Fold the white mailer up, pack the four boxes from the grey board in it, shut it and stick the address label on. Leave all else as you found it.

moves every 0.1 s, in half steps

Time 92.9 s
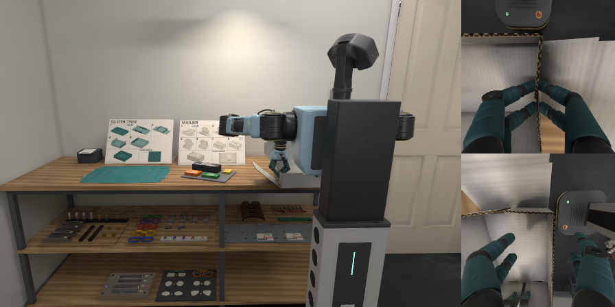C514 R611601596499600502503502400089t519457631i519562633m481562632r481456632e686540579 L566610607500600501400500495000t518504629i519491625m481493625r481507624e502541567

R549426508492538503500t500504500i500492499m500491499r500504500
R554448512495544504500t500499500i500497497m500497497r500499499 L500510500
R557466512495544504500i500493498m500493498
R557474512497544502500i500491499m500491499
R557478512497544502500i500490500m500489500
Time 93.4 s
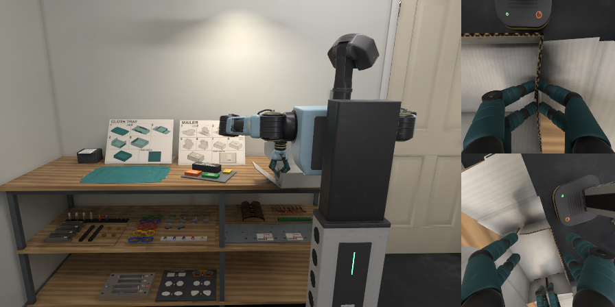C514 R624589599496600499468498405070t519462631i519549631m481548631r481462631e696535573 L566610607500600501400500495000t518504629i519491625m481493625r481507624e502542567

R556478511497544502500i500489500m500489500
R557480512497544502500t500509499i500487500m500487500r500513499
R558482514497546502500t500521496i500471496m500471496r500531493
R560486513498546504500t500501500i500497500m500497500r500502501
R560488513496544505500t500492501m500504500r500490501
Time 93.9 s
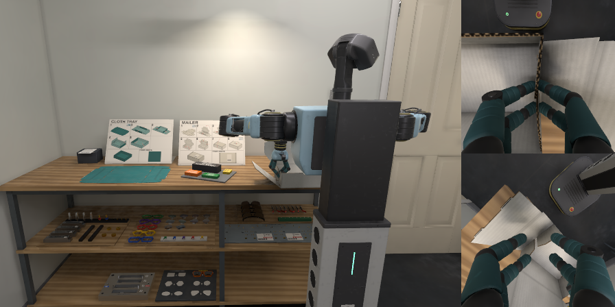C514 R637584602492600499437494422040t519473630i519529631m481528630r481478629e706534566 L566610607500600501400500495000t518504629i519491625m481493625r481507624e502542567

R562492513495544504500e537492462
R566496515494544505500
R569500516494544505500r500495500
R571502514495542506500
R571504514495542506500m500501500
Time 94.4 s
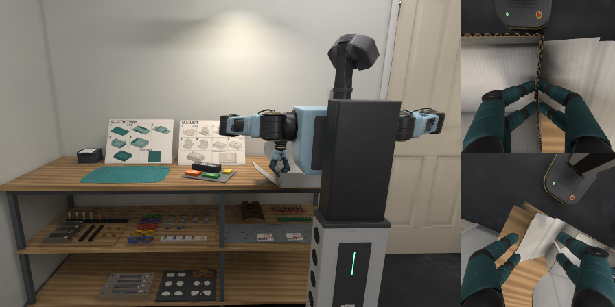C514 R652584606487599498416488448058t519462631i519537631m481537631r481463631e715534556 L566610607500600501400500495000t518504629i519491625m481493625r481507624e502542567

R571504514494544505500
R569504516492544506500
R569506516492544506500
R569516516493542508500
R568530514493542510500
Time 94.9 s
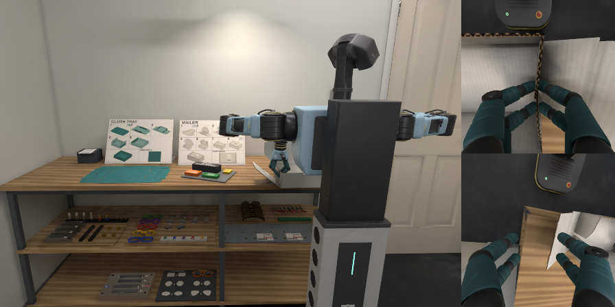C514 R668586610480598498404480480059t519462631i519537631m481538631r481462631e720534548 L566610607500600501400500495000t518504629i519491625m481493625r481507624e502542567

R553558510494534515500
R529592506496522518500
R491598502498510524500
R446578498500504533500
R416536495500500540500e494516509
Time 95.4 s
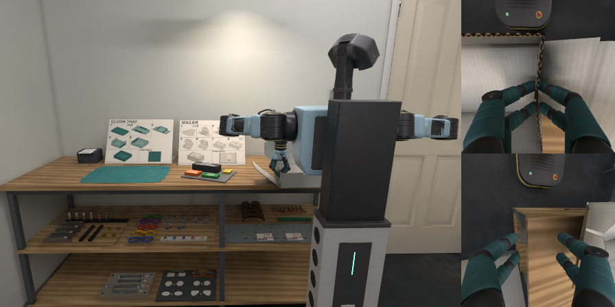C514 R668603611462592497408462494059t519462631i519537631m481538631r481462631e721539544 L566610607500600501400500495000t518504629i519491625m481493625r481507624e502542567

R408496494500500543500e496506508
R414466495499500546500
R418454494498500547500
R415464494499500546500
R406486495498500541500
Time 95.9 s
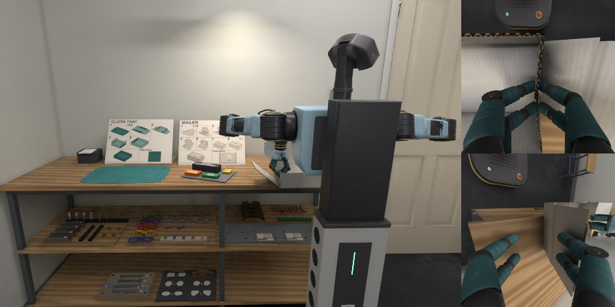C514 R649597609433574496426433495059t519462631i519537631m481538631r481462631e721541545 L566610607500600501400500495000t518504629i519490625m481493625r481507624e502542567

R398506494500498540500
R395516493499498538500
R397514492499500528500
R405506493500500510500i500501500e476514535
R422500493501500492500i500501499
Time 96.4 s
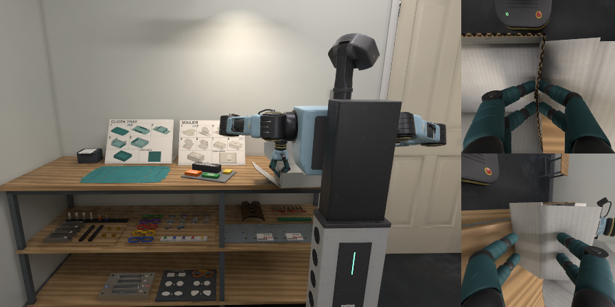C514 R628600608420560494440420496057t519462631i519536631m481538631r481462631e716547551 L566610607500600501400500495000t518504629i519491625m481493625r481507624e502541567

R448500494502500476500
R466502495502500466500i500504500
R478504497503500460500
R483506498503498460500i500501500
R484506499503498460500
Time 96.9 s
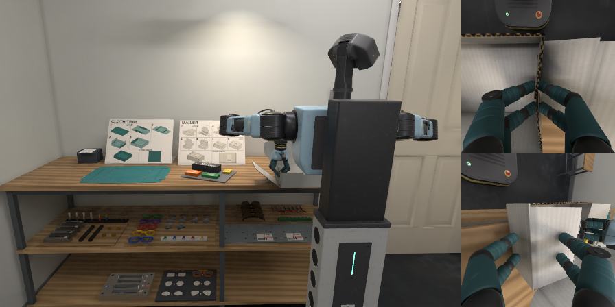C514 R622601607436576496424435495060t519462631i519539631m481538631r481462631e712543559 L566610607500600501400500495000t518504629i519490625m481493625r481507624e502541567

R484506499503498460500i500499500
R483506498503500460500
R483508498503500458500e458474547
R486514498504500455500i500500501e448474551
R487516500502500453500m500501501e444470552
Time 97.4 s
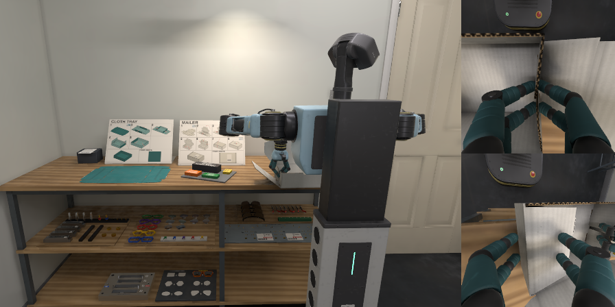C514 R620603607465593498407465494059t519462631i519538631m481538631r481462631e704538568 L566610607500600501400500495000t518504629i519490625m481493625r481507624e502541567

R489518498502500453500e434478552
R489518498503500450500e430482550
R489518498503500450500e422484549
R492516499503498460500e432490539
R494508499502500476500e457494522
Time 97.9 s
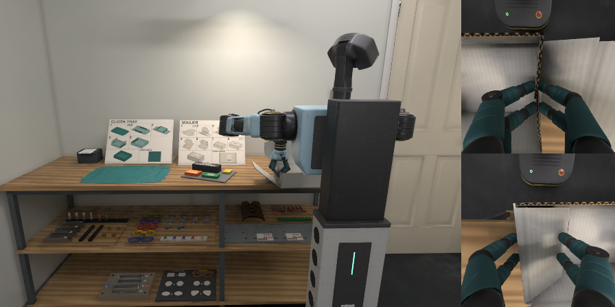C514 R618607607497600500400497493060t519462631i519538631m481539632r481462631e689534578 L566610607500600501400500495000t518504629i519490625m481493625r481507624e502541567

Rm500500499e480496510
hold
Rm500499499
Ri500499500
R502502499t500505500i500500499m500500501r500505500
R504504499m500500501
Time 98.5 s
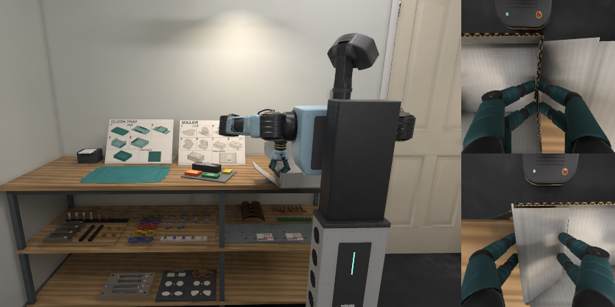C514 R618607607500600500400500494058t519464631i519539631m481539631r481464631e687533579 L566610607500600501400500495000t518504629i519490625m481493625r481507624e502541567

R507506500t500505500r500505500
R508506501t500505500r500505500
R511506502t500505500m500500499r500505500
R511506502t500506500m500501500r500505500
R511506502t500506500r500505500
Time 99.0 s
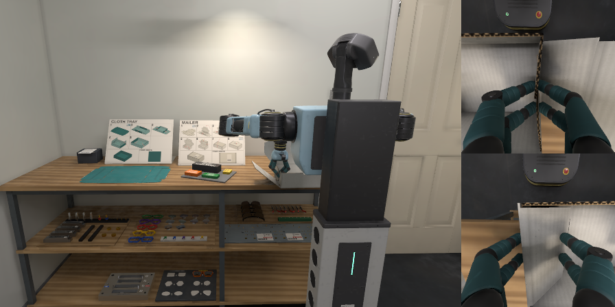C514 R620609608499600500400499493052t519472631i519541630m481542631r481471631e688534578 L566610607500600501400500495000t518504629i519490625m481493625r481507624e502541567

R510506500t500506500i500499501r500505500
R510504500t500506500m500500499r500505500
R510504500t500506500i500499501m500500499r500505500
R511506502t500506500i500499500m500500499r500505500
R510506503t500506500i500499500m500500501r500505500
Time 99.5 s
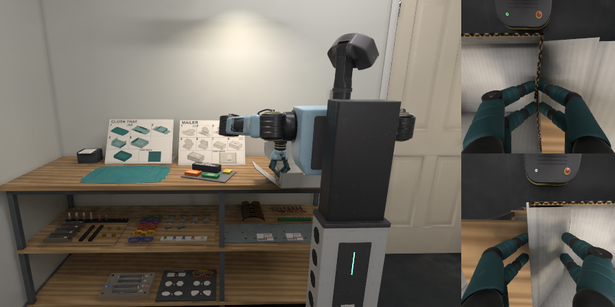C514 R622610608500600500400500493046t519481631i519544631m481544630r481477631e690534577 L566610607500600501400500495000t518504629i519490625m481493625r481507624e502541567

R510506503t500506500i500500499m500499501r500505500
R508504501t500506500i500499500r500505500
R508504501t500506500i500499500m500499500r500505500
Rt500506500m500499500r500505500
Rt500506499i500499500m500499500r500505500
